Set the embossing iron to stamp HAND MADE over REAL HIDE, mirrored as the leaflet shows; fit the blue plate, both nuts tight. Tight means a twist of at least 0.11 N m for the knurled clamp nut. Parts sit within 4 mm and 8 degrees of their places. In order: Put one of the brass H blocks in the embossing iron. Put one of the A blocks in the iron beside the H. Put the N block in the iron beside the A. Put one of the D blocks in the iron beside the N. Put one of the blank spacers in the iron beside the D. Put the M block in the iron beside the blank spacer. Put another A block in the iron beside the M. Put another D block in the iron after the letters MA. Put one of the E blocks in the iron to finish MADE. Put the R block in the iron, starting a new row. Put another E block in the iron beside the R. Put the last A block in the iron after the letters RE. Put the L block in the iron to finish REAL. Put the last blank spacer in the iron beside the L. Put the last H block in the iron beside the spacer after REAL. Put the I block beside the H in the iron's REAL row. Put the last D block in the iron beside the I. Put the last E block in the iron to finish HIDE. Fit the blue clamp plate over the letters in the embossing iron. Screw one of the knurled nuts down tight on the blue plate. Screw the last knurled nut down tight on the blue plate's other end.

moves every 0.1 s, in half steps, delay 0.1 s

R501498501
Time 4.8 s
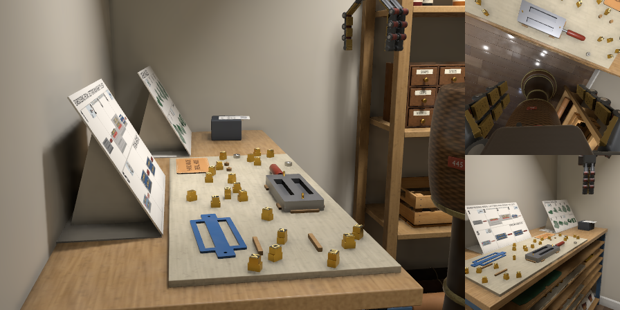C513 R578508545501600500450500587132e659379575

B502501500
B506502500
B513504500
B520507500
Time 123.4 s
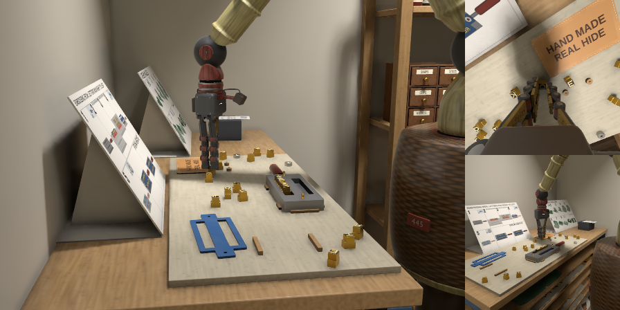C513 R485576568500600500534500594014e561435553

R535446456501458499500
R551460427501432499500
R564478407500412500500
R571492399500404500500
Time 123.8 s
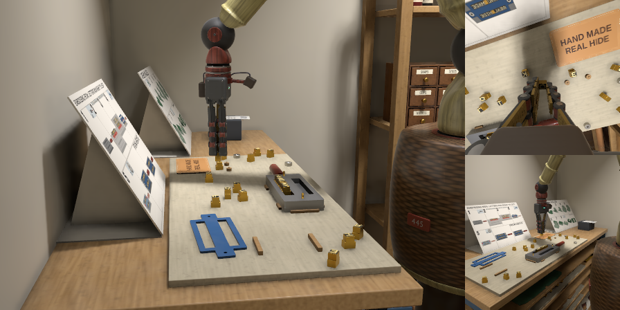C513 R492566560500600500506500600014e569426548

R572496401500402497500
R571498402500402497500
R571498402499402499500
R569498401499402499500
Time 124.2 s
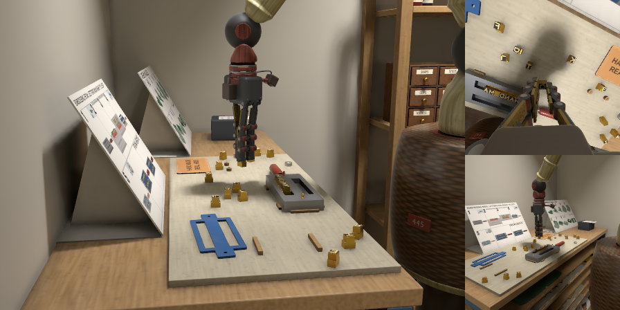C513 R507566539500600501439499579014e579420538

R571498399499404499500
R571500399499404499500
R564504410499412499500
R547508434499436499500
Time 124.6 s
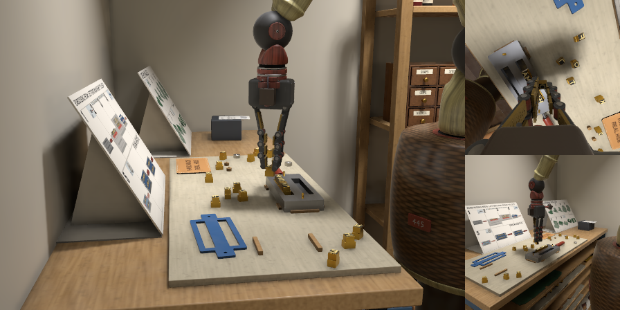C513 R521566519499600501402499521014e588415529

R530510462497462497500
R512506487497484497500
hold
R499496501500500500500
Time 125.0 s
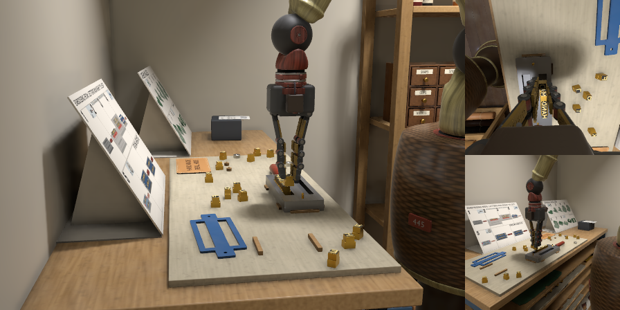C513 R529568509501600500401501488014e590415525

R500496500
hold
R501500501
R501502501499500501500
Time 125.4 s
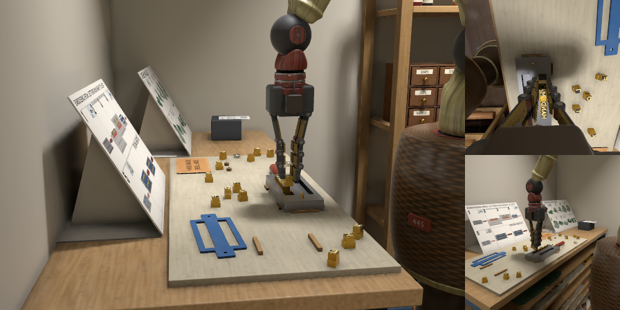C513 R528568509501600500401501488014e590415525

R501506501
R501506501
R501508501
R500508503
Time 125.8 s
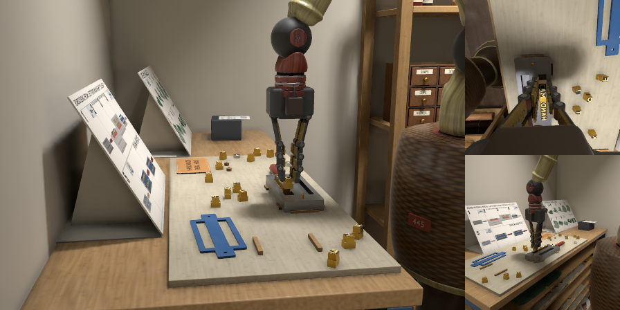C513 R528570509500600500401500488014e589416524

R502508504
R502506504
R503506503
R502506504
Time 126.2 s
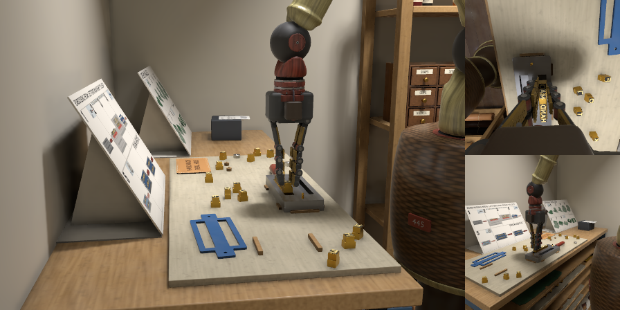C513 R528572510500600500401500488014e587417524

R502506504
R501506501
R501506501
hold
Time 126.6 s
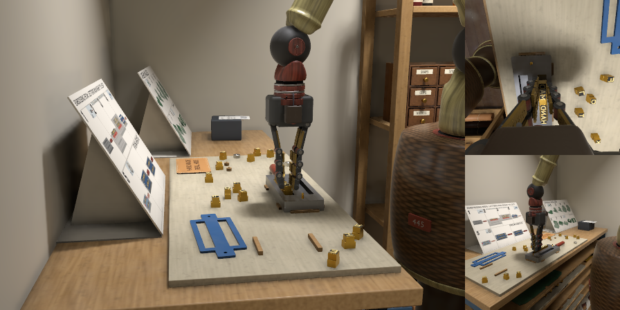C513 R528574510500600500401500488014e586418524

hold
R501498501
hold
hold
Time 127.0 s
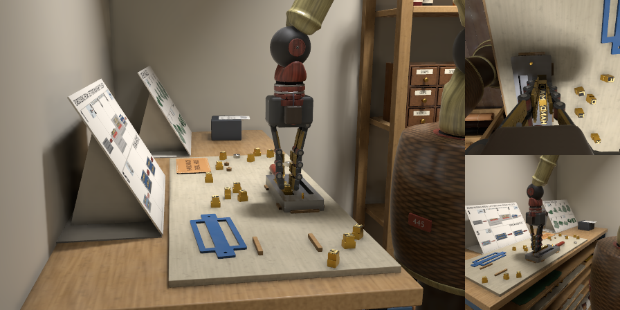C513 R528574510500600500401500488014e586418524

hold
R501496501
hold
hold
hold
R501498501500500500514
R501498501500500500512
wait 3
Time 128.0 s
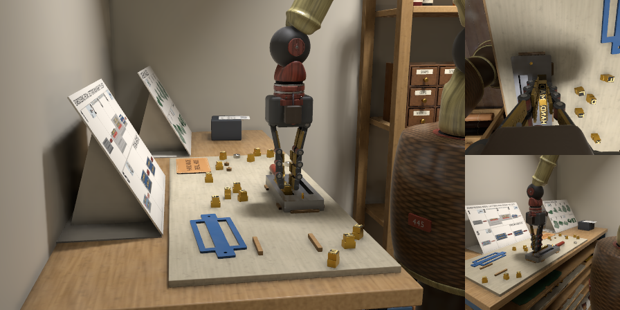C513 R528574510500600500401500488014e586418524

hold
R501496501
R495482514
R484468535
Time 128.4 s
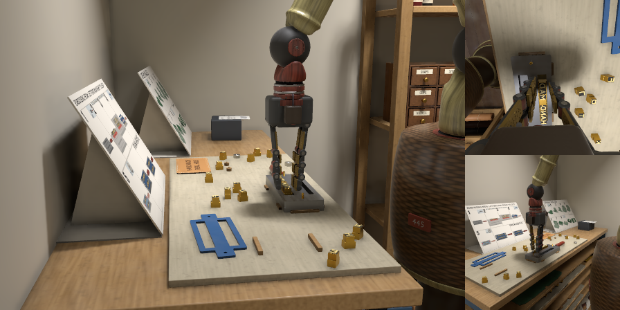C513 R528574510500600500401500488026e586418524

R470466565500498500500
R457476591
R451488604
R448494607500498500500
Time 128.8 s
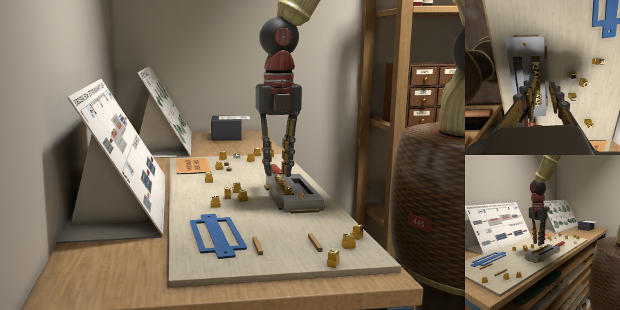C513 R522568522500600500401500487026e586417531

R449498605
R449496605503498500500
R451496604
R451496604503498503500
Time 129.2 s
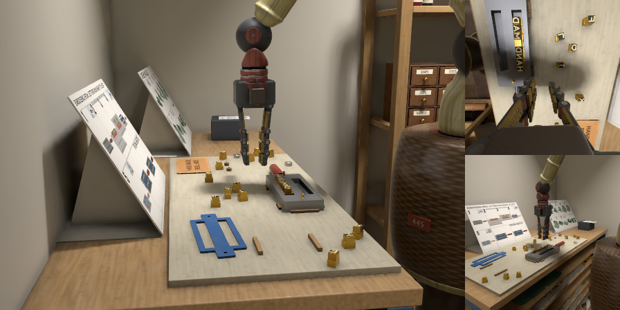C513 R510568544501600499401501486026e579420541

R451496604503498503500
R451496604
R449500603503498500500
R452506600
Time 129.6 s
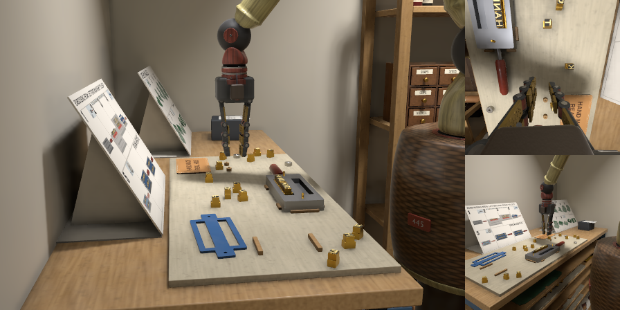C513 R499568566501600499401500485026e572425551

R464518578501498501500
R477526552
R492520523
hold
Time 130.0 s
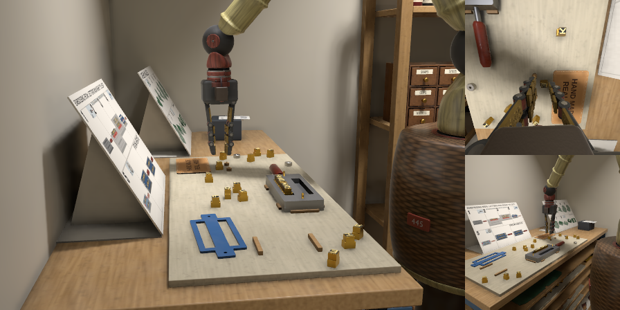C513 R490572582501600499401501483026e565433560

hold
hold
hold
R500514500
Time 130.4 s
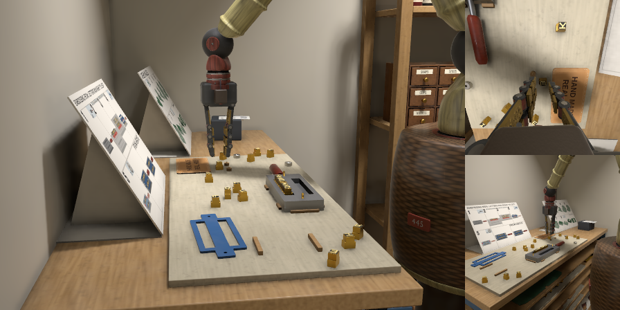C513 R490572583501600499401500483026e565433560

R501526499501498501500
R503526497
R503514497501500501485
R503506500
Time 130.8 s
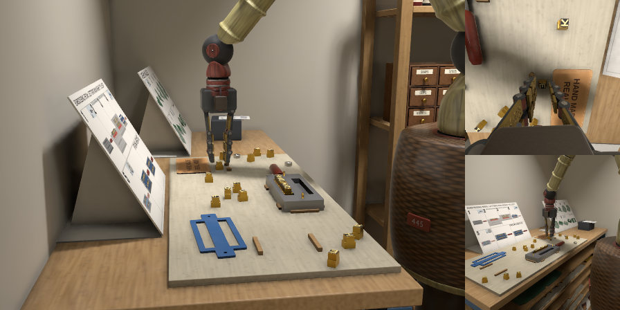C513 R489577583500600500402500482026e563436560

R503500500500500500500
hold
hold
hold
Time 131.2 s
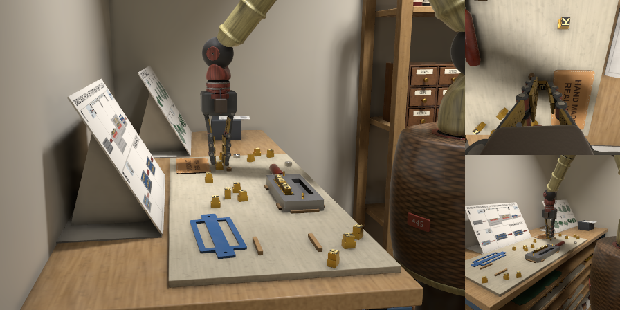C513 R490578583500600500402500483015e562436561

R501496499500500500495
hold
R503492500
R503476500
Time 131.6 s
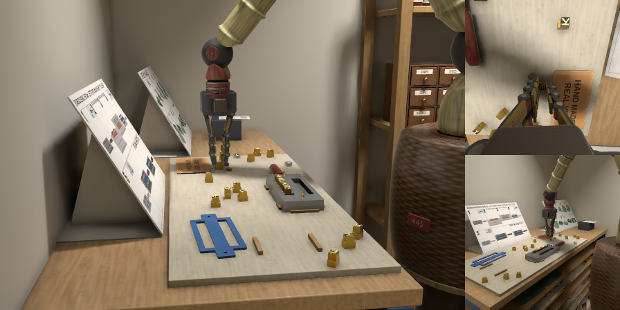C513 R489578583501600500402501483014e562437560

R506458497500502500500
R511444485500516500500
R518444468500536500500
R527456444500564500500
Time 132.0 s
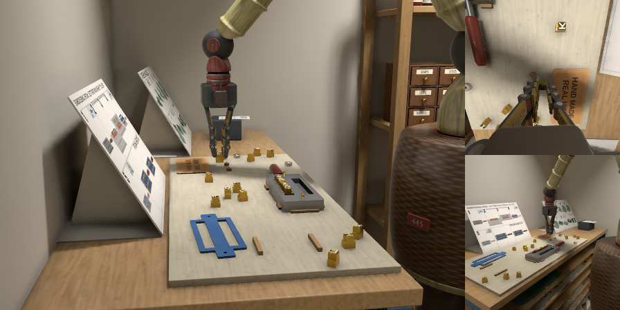C513 R490572582500600500401500487014e566432559

R538474426500586500500
R542488416500596500500
R542494416497600500500
R542498416497600500500
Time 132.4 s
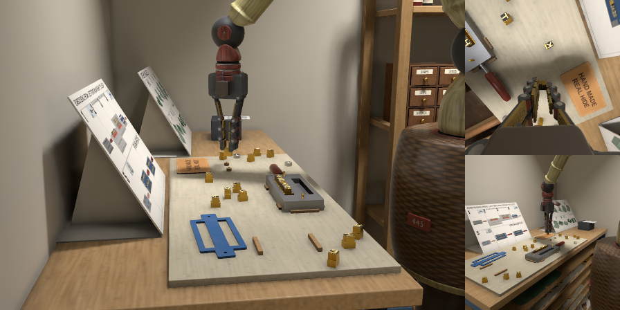C513 R497566568500600501409499542014e573425551

R543498417497600500500
R543496415497600500500
R543496415497600500500
R543496415497600500500
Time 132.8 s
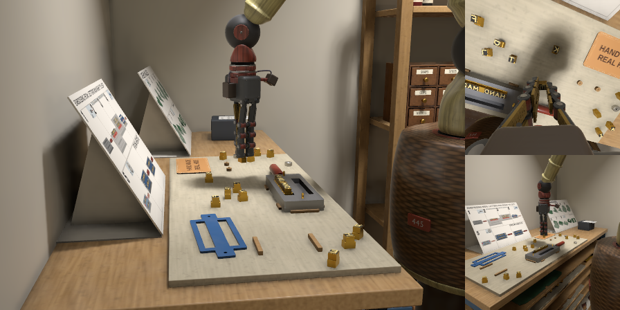C513 R506566551500600501460499592014e578420543

R542496416497602500500
R543496415499602499500
R543498415499600499500
R542496416497600500500
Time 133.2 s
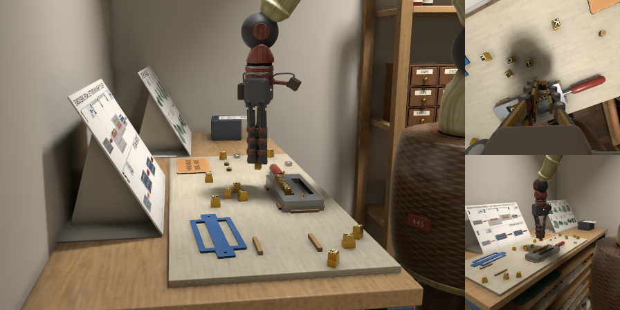C513 R515566533500600501532499595014e584417535

R543498417497600500500
R542498416497600500500
R540502418497596500500
R531506436497574500500
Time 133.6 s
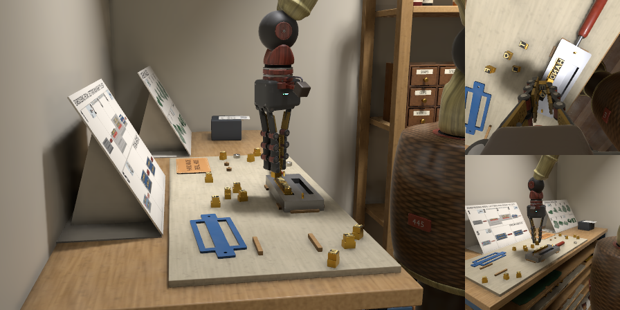C513 R524566516500600501587499550014e589415527

R521510462497548500500
R509508484497524500500
hold
hold
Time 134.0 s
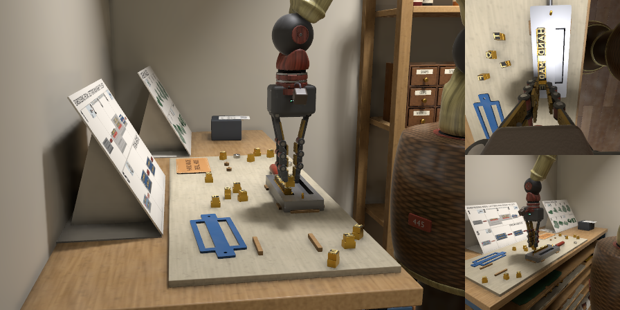C513 R529568506500600500599500513014e590416523

R501496501
R501496501500500500500
R501500501
R501506501
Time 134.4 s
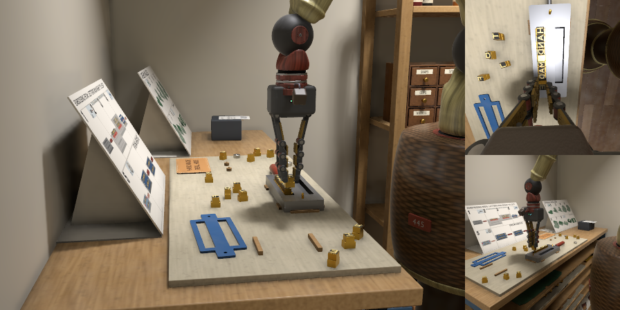C513 R529568506500600500599500512014e590416523

R501508501
R499506501
R500506503
R503506503
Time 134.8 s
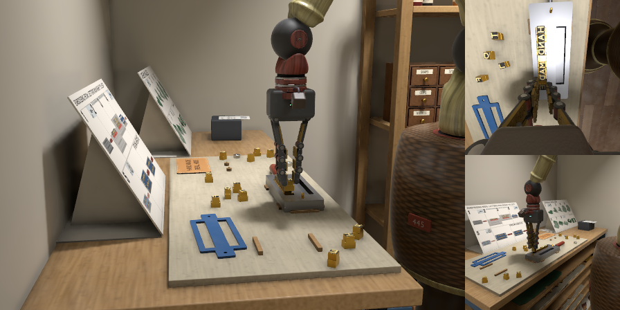C513 R528570506500600500599500512014e589417523

R503506503
R501506501
R501508501
R501508501
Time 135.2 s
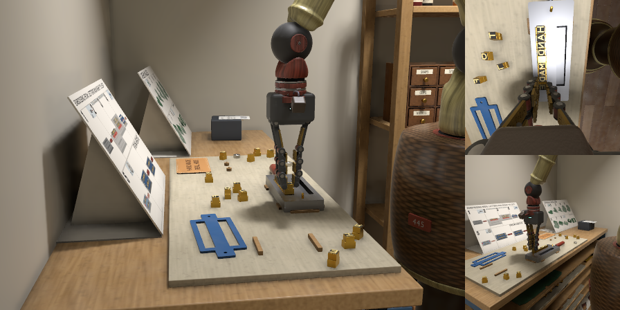C513 R528572506500600500599500512014e588418523

R501508501
R501506501
hold
hold
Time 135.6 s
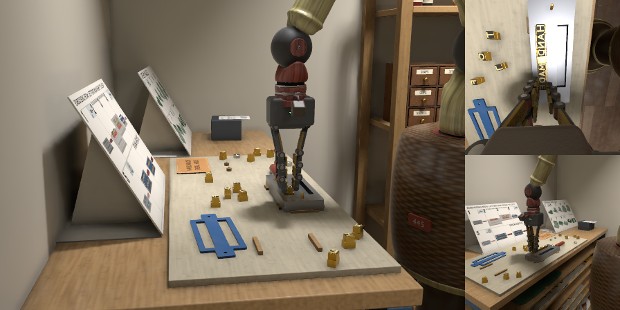C513 R529574507501600500599499512014e586419523

R501496501
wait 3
R501498501500500500514
R501498501500500500512
hold
hold
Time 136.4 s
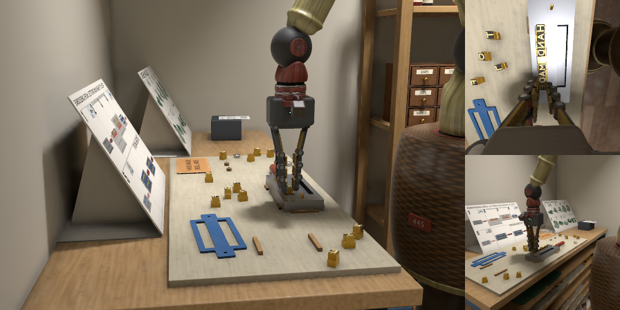C513 R529574507501600500599499512014e586419523

hold
hold
hold
hold
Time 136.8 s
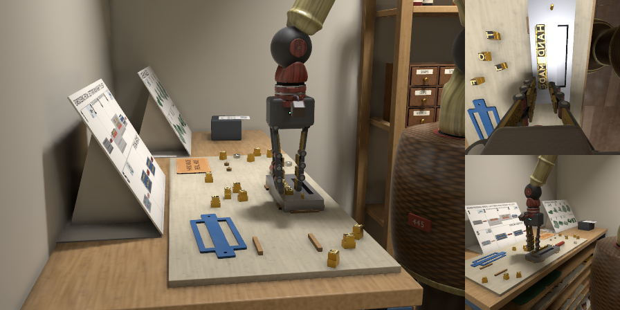C513 R528574507501600500599499512026e586419523

R504490496500498500500
R512474481500490500500
R524464459500480500500
R538468432500466500500
R549480414500458500500
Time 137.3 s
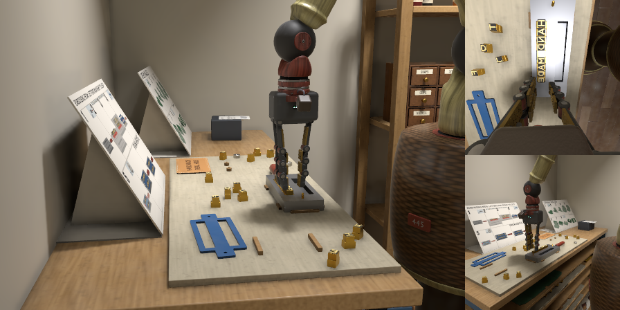C513 R531570503501600500598499519026e590416521

R551490406499454499500
R551496406499452499500
R550498407499452499500
R550498407499452499500
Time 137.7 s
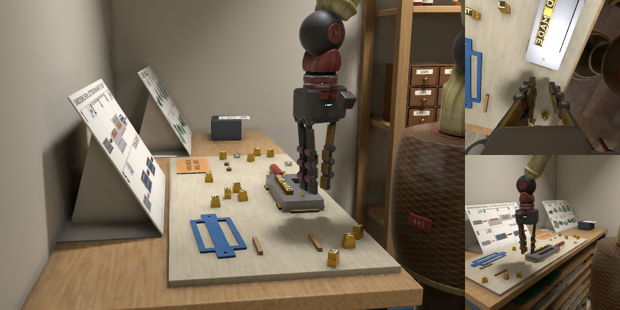C513 R541568484500600501587499550026e597415514

R550502407497452500500
R545510416497456500500
R533522441499468499500
R520526467497482497500
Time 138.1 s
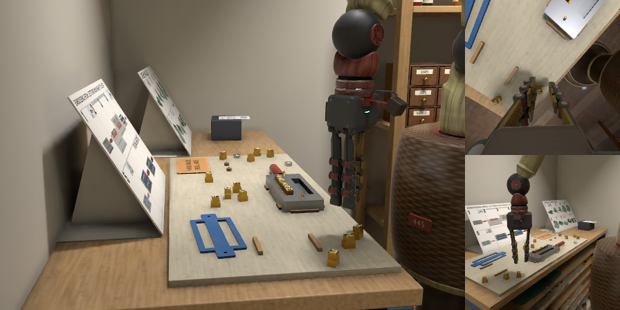C513 R552569465499600501565499576026e601416505

R508516488497492497500
hold
hold
R503498503
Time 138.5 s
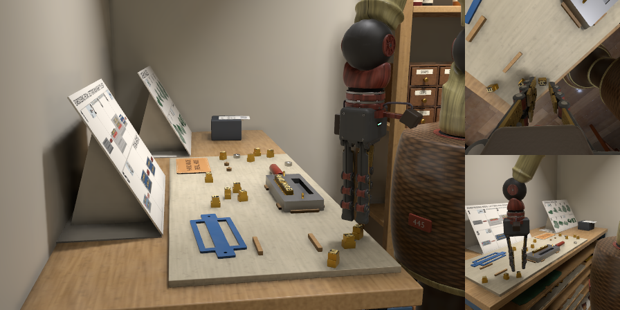C513 R554573460501600501558499581026e599418501

hold
hold
hold
R499498504
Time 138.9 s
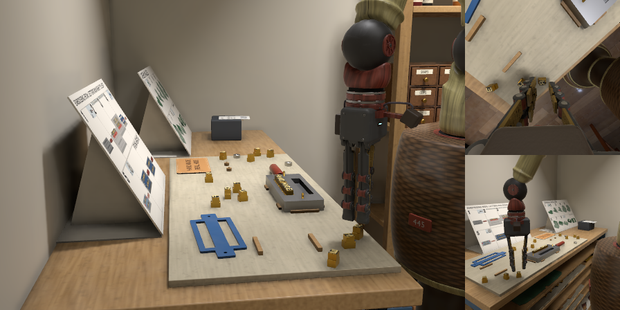C513 R554573460501600501559499581026e599418501

hold
hold
hold
R500510503
R500524503499500501500
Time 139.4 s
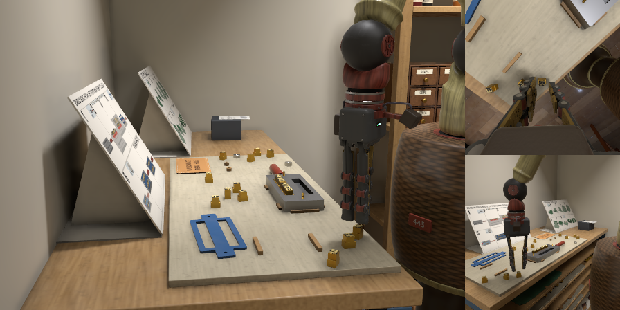C513 R554573460501600500559499581026e599418501

R500526503
R500516503500500500485
R500506503500500500500
hold
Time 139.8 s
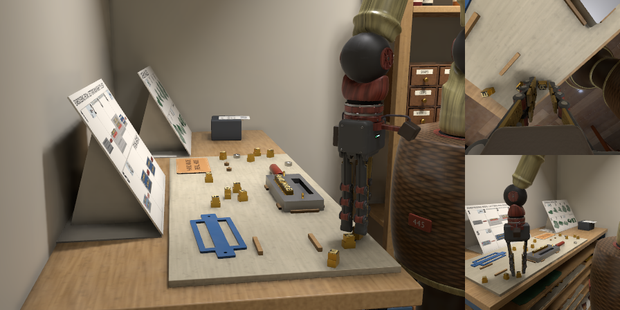C513 R554578460501600500559499581026e597421499

hold
hold
hold
hold
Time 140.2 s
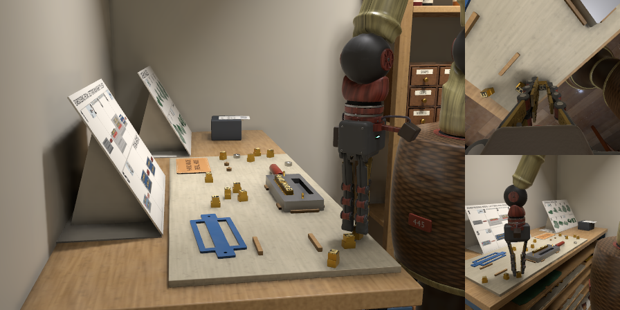C513 R554578460500600500559500581015e596421499

R501498501500500500495
R501494501
R501478501
R500458506
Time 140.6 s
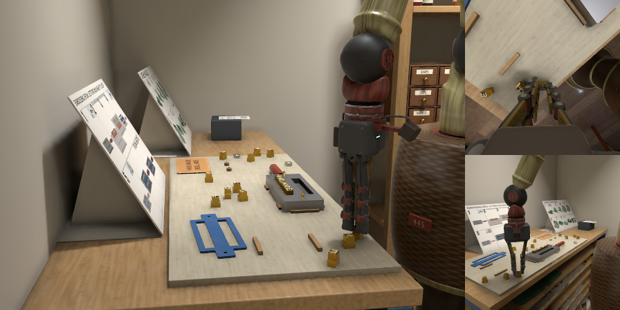C513 R554578460501600500559499581014e596421499

R497444524500506500500
R491442549500514500500
R481458583500526500500
R476476611500534500500
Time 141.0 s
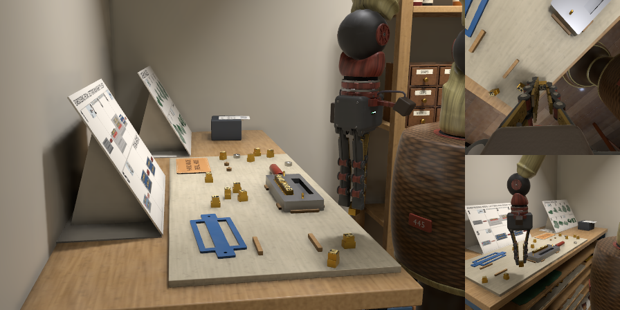C513 R553567467500600500564500577014e601415505

R474490626500538500500
R473496627503540500500
R473498627503540500500
R473498627503540500500
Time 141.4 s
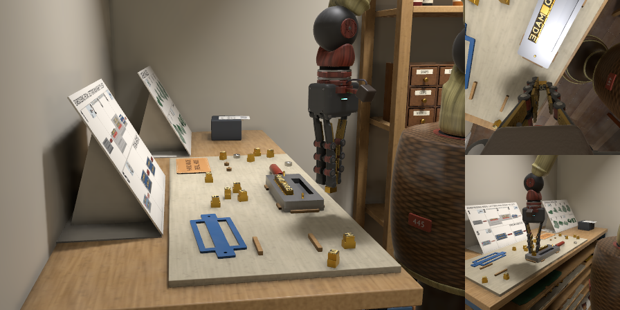C513 R546566492501600499583500556014e602412518

R473498627504540501500
R473498627504540501500
R473500627504540501500
R475504621503538500500
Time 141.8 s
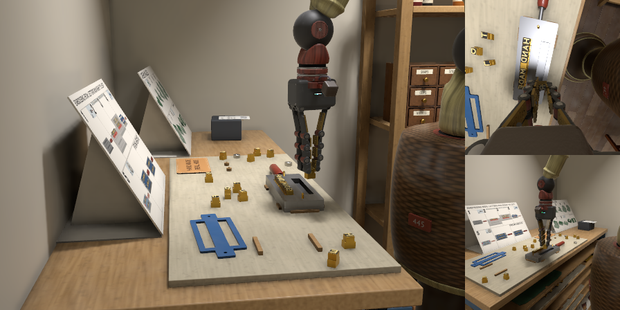C513 R540566518501600498595500530014e600411529

R481508594503528500500
R487512561504518501500
R494508527504510501500
R499502507
